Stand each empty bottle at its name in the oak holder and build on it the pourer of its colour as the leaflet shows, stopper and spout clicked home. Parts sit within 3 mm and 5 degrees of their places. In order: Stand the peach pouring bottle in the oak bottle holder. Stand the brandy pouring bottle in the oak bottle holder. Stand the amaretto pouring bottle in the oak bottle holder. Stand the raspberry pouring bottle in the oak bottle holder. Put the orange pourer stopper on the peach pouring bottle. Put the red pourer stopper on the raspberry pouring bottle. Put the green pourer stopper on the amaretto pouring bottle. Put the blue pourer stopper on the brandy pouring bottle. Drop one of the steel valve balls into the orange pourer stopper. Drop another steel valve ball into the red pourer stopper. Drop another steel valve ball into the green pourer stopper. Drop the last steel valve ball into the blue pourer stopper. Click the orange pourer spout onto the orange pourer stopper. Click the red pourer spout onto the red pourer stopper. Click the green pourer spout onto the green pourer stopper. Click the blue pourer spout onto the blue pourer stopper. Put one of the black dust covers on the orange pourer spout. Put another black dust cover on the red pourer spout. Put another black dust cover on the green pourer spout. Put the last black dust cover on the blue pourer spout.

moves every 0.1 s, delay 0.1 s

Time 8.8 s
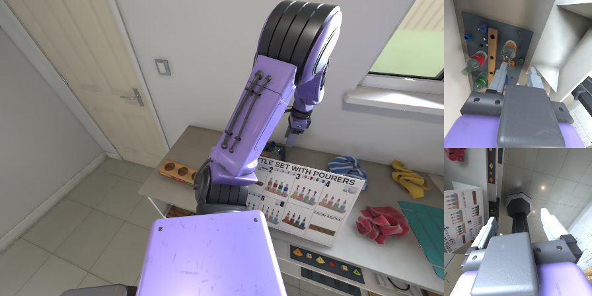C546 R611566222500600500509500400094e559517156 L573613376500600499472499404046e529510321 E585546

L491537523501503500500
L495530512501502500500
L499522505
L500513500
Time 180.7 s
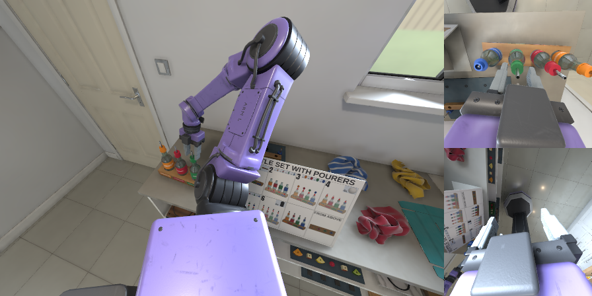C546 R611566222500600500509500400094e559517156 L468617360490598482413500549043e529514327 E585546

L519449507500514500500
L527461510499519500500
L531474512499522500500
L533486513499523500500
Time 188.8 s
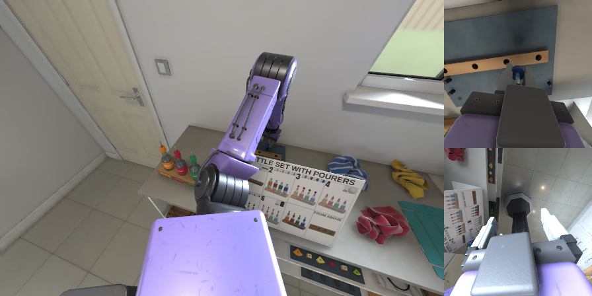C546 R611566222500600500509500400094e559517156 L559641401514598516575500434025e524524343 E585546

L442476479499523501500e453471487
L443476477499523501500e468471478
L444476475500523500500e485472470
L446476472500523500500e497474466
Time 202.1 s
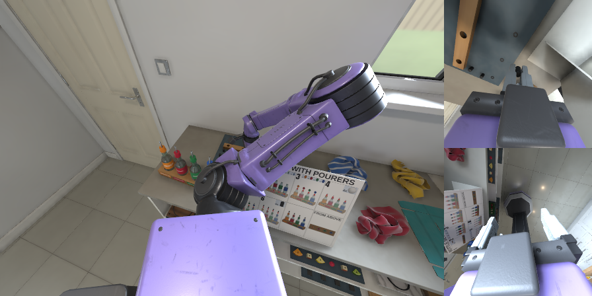C546 R611566222500600500509500400094e559517156 L525635372500600500516500401013e554526314 E585546

L439477502500479500500e485491516
L438477503500479501500e484494518
L438477503500479501500e484495520
L438477503500478501500e483497522
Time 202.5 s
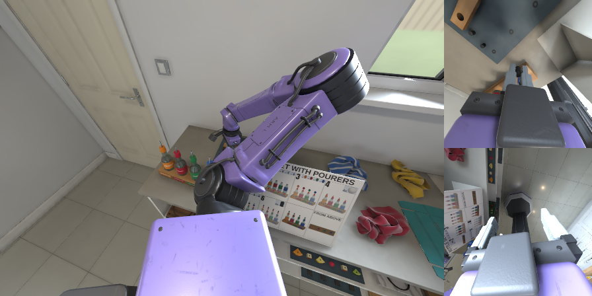C546 R611566222500600500509500400094e559517156 L506628373501600500538500407013e548523320 E585546

L438478503500478501500e481498524
L438478503500479501500e479499526
L438478503500479501500e477500527
L438478503500479500500e475501528
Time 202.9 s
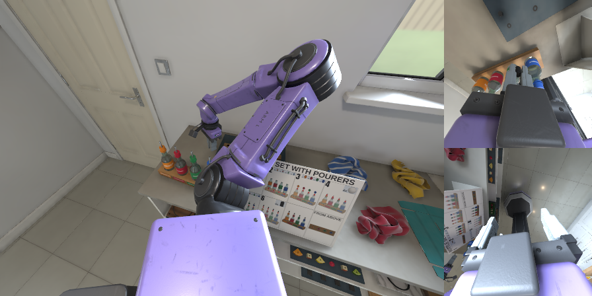C546 R611566222500600500509500400094e559517156 L484620374500600500561500420013e541522329 E585546

L438478503500479500500e472503528
L438478503500479501500e469504528
L438479502499479501500e467504527
L438479502499478501500e464505527
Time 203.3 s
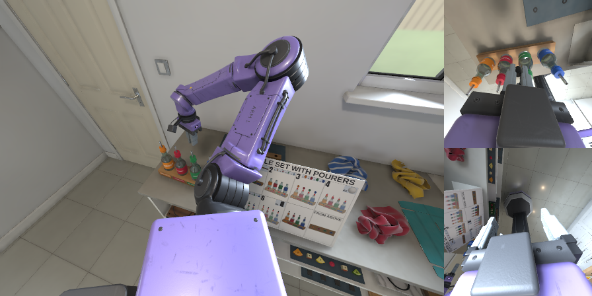C546 R611566222500600500509500400094e559517156 L463612375501600500579500439013e530523339 E585546

L438480502500478501500e461506525
L437481503500478501500e459508524
L439484503500479501500e458511522
L445490502500482501500e464518523
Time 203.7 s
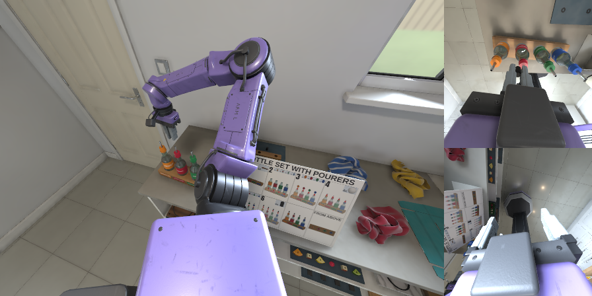C546 R611566222500600500509500400094e559517156 L441605376501600500592499462013e516525347 E585546

L456497502500485501500e472526524
L473505502501491501500e485527521
L488511502e495524516
L497511501e501518511
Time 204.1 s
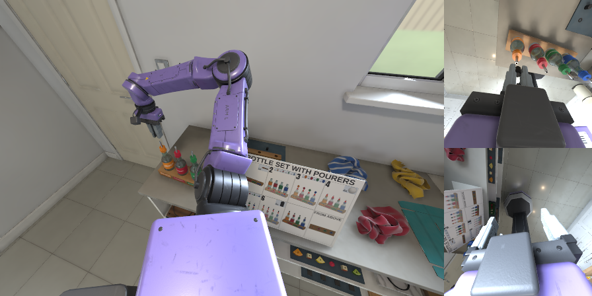C546 R611566222500600500509500400094e559517156 L430606376500600500597500474013e509534354 E585546

L500507499500499500500e502513507
L500503499
hold
hold
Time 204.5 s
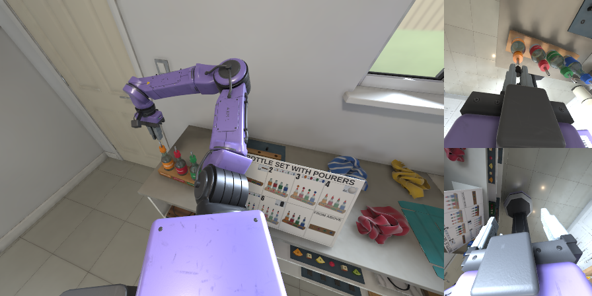C546 R611566222500600500509500400094e559517156 L429608376500600500597500475013e509537356 E585546

hold
hold
L500503499
L500507498
L499509498
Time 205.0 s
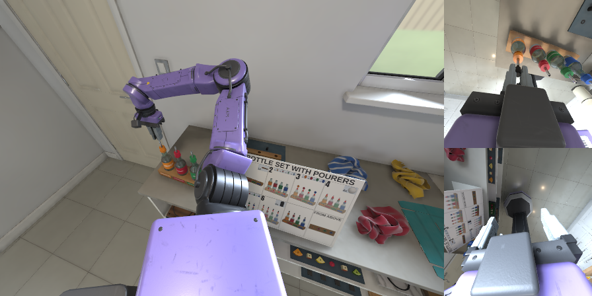C546 R611566222500600500509500400094e559517156 L429609376500600500597500475013e509537356 E585546

L499510499
L500510500
L500512500
L500512500
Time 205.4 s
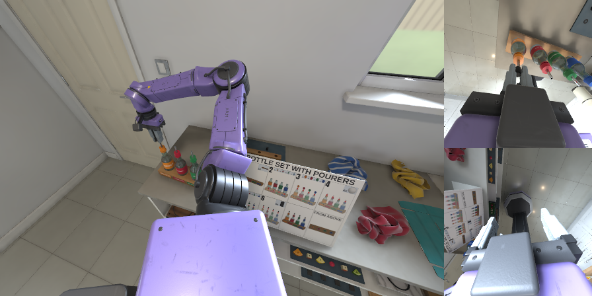C546 R611566222500600500509500400094e559517156 L429613376500600500597500475013e508538357 E585546

L500511500
L500508500
L500506500
hold
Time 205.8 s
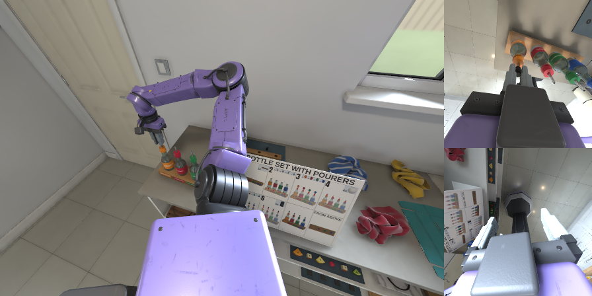C546 R611566222500600500509500400094e559517156 L429616376500600500597500475013e508539358 E585546

hold
hold
L500500500500500500517
hold
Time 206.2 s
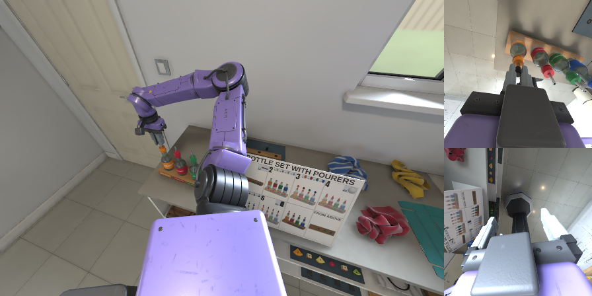C546 R611566222500600500509500400094e559517156 L429616376500600500597500475020e508539358 E585546

hold
hold
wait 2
L500488499
L503476500
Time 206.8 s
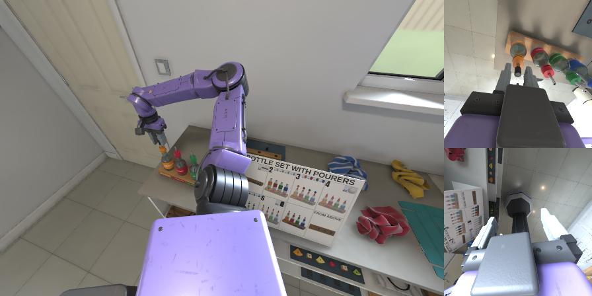C546 R611566222500600500509500400094e559517156 L429615376500600500597500475030e508539357 E585546

L514466504500501500500e516486491
L529466507500502500500e527484486
L546476512500503500500e538484482
L558489516500504500500e544487479
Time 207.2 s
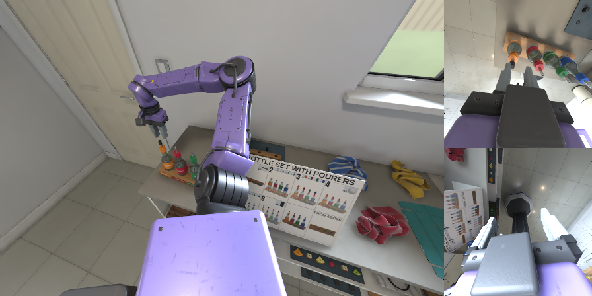C546 R611566222500600500509500400094e559517156 L437604378500600500596500473030e516534353 E585546

L565502518500504500500e545491478
L566510518500504499500e543494478
L566515518500504499500e539497478
L565517517500504499500e536500478
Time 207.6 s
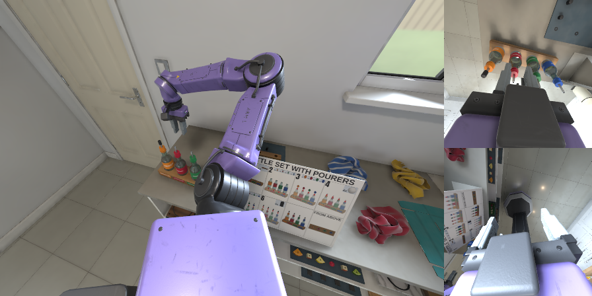C546 R611566222500600500509500400094e559517156 L460607384499600501595501469030e532532345 E585546

L564519517499504499500e532502479
L564521517499504499500e529504480
L564522518500504499500e526505482
L564524517500504499500e524506483
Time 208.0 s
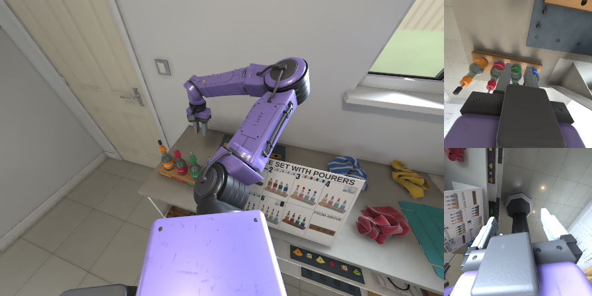C546 R611566222500600500509500400094e559517156 L482613391500600500593500464030e543533338 E585546

L563524517500504499500e522507485
L562525517500504500500e519509487
L562525517500504500500e518511489
L562525517501504499500e516513491
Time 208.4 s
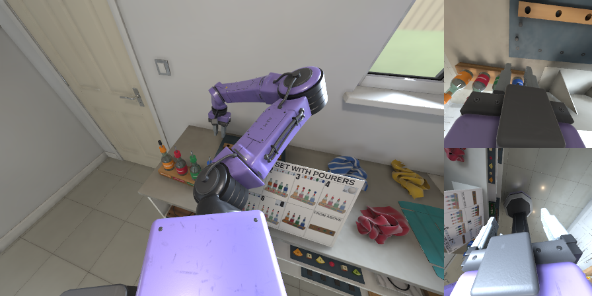C546 R611566222500600500509500400094e559517156 L504622397499600499592501460030e550536334 E585546

L562525517501504499500e514514493
L561525517500504499500e513516496
L561525517500504500500e511518499
L561526517500504499500e510520500
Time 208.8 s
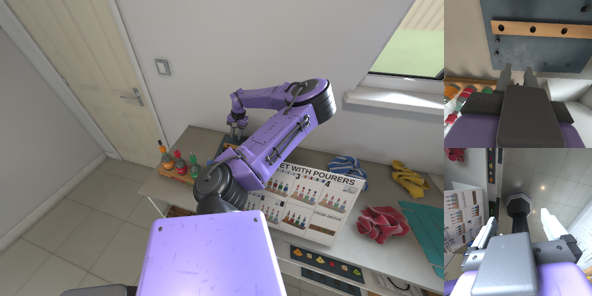C546 R611566222500600500509500400094e559517156 L526631403499600500590500456030e555542332 E585546

L561527516501504499500e509522502
L561527516501504499500e508524504
L561527517501504500500e506527507
L560528517500504500500e503530509
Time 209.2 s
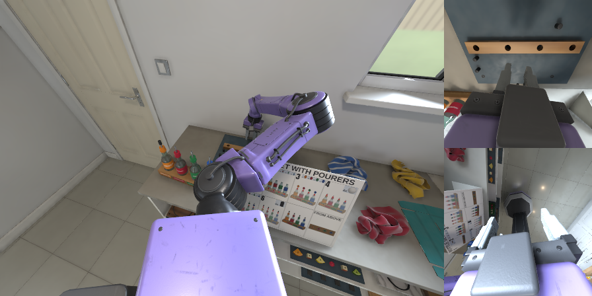C546 R611566222500600500509500400094e559517156 L547641409499600500587500451030e558551333 E585546

L560529517500504499500e500533512
L558529517500503499500e497537514
L550528515501503499500
L540527512
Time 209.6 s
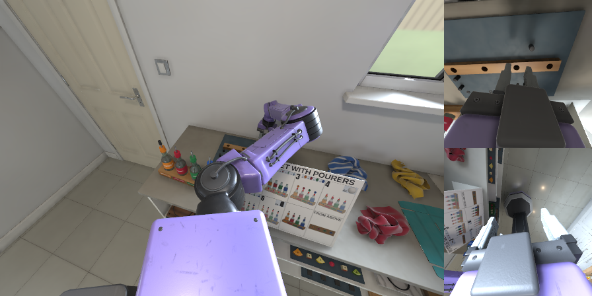C546 R611566222500600500509500400094e559517156 L568651414499600499585500448030e557563338 E585546

L524524507501502499500
L511520504
L503513502
L499507501
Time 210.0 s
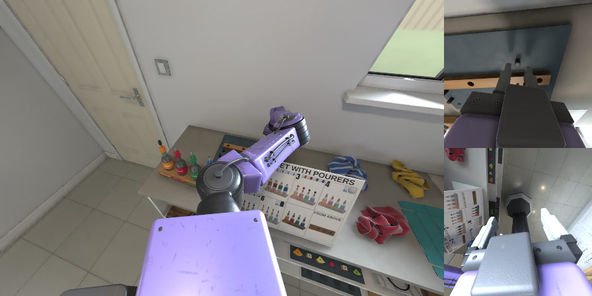C546 R611566222500600500509500400094e559517156 L574659416500600500584500446030e555571341 E585546

hold
hold
hold
hold
L500509500
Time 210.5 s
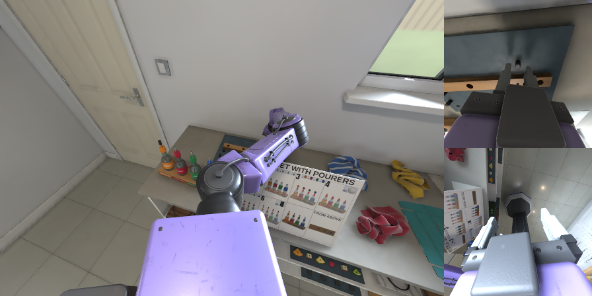C546 R611566222500600500509500400094e559517156 L574660416500600500584500446030e555571341 E585546

L500517500
L499521500
L499519500
L499513500
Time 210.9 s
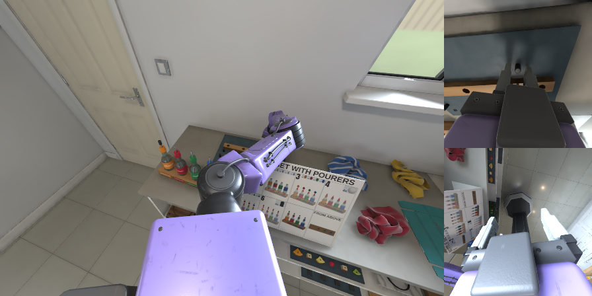C546 R611566222500600500509500400094e559517156 L574666416500600500584500446030e554575342 E585546

L500507500
hold
L500501500
hold
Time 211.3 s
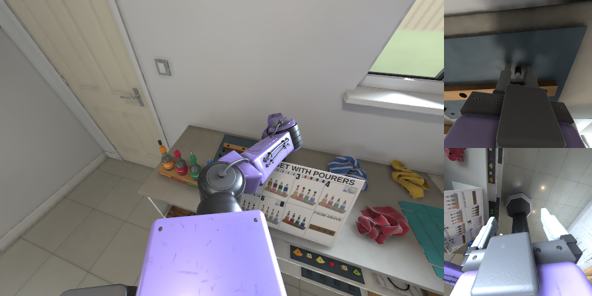C546 R611566222500600500509500400094e559517156 L574668416500600500584500446030e553577343 E585546

hold
hold
L500500499500500500470
hold
hold
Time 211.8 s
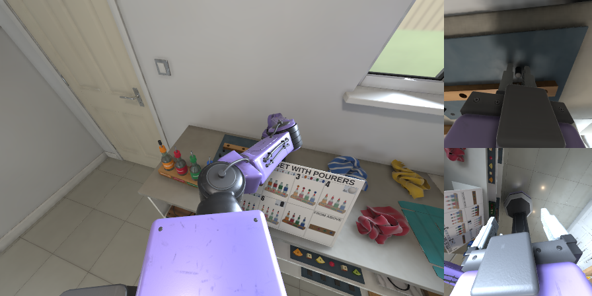C546 R611566222500600500509500400094e559517156 L574668416500600500584500446013e553577343 E585546

L500500500
hold
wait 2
L496489499500499500500
L491479496500497500500
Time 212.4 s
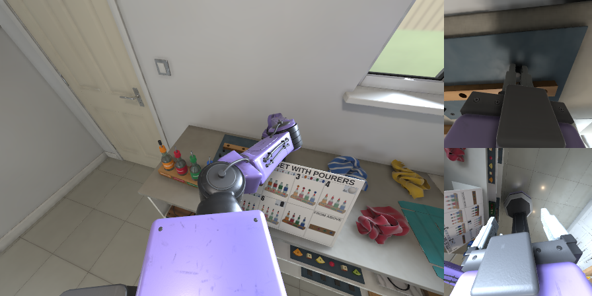C546 R611566222500600500509500400094e559517156 L574667416500600500584500446013e554576342 E585546

L479470491500493500500e514469485
L466466486500490501500
L455465483500486501500
L449465480500484500500
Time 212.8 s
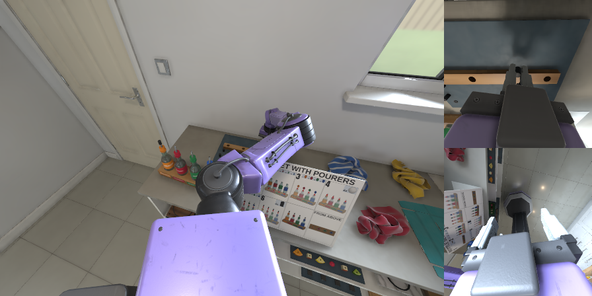C546 R611565222500600500509500400094e559517157 L564656412500600501590500456013e558563337 E585546

L446467479499483500500e503462485
L444469479499483500500e501467486
L444470479499483501500e499471488
L444471478499482501500e497472490
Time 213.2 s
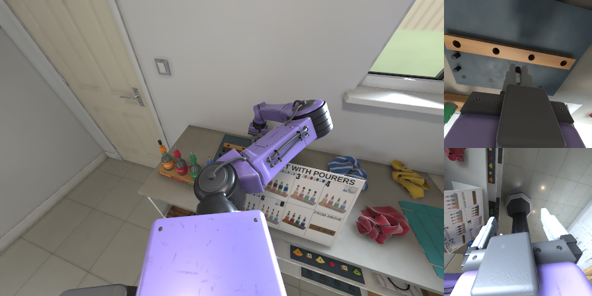C546 R611566222500600500509500400094e559517156 L542643404501600501597499478013e559550331 E585546

L443471477499482501500e495474492
L443472477499482501500e493476494
L443473478499482500500e492479496
L443473478499482500500e491481498
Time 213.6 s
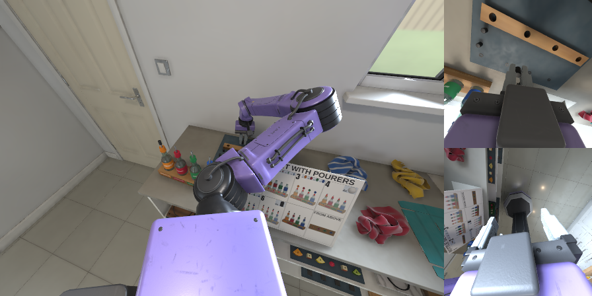C546 R611566222500600500509500400094e559517156 L525635397500600501600500496013e557542329 E585546

L443473478500482500500e490483500
L442473478500482501500e489484502
L442473478500482501500e488486505
L442474478499482501500e486488508
